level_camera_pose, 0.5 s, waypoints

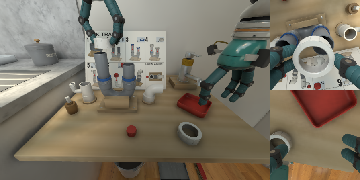R 232 156 222, 0 100 0, 97 0 25, 77, tips 0 -48 145, 12 47 147, -12 47 146. L -93 13 319, 0 100 -1, -96 0 27, 49, tips 0 33 145, 12 -34 146, -12 -33 147. Base. Head 1 31. Camera 256, 0 51 86, 100 0 0
R558539305500600500597500525077t500500500i500500500m500500500 L477503330500600499404500527049t500500500i500500500m500500500 B500500500 E500500

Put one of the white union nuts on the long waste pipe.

R558539305500600500597500525078 L472512329500600499404500527035t500483495i500515497m500515497 E496500
